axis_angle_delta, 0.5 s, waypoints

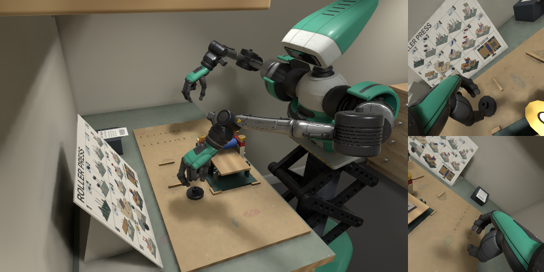R 457 -309 986, 0 0 -100, 100 -1 0, 32, tips 15 24 124, 24 71 125, 6 71 125, -10 41 66, -21 39 59. L 600 91 874, 0 0 -100, -100 1 0, 35, tips 15 -22 125, 24 -72 125, 7 -72 125, -10 -41 66, -21 -39 60. Base. Camera 831 767 1415, -32 -82 -47, -93 36 1

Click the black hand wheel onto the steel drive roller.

right position: 0.0 0.0 0.0; thumb: 0.0 0.0 0.0; index: 0.0 0.0 0.0; middle: -0.1 0.1 0.0; little: 0.0 0.0 0.0
left position: -0.1 0.1 -2.4; rotation: 0.01 0.30 0.95 0.7; gripper: 3.6; thumb: 0.0 0.1 -0.1; index: 0.1 0.0 0.0; ring: 0.0 0.0 0.0; little: 0.0 0.0 0.0
base: 0.0 0.0 0.0
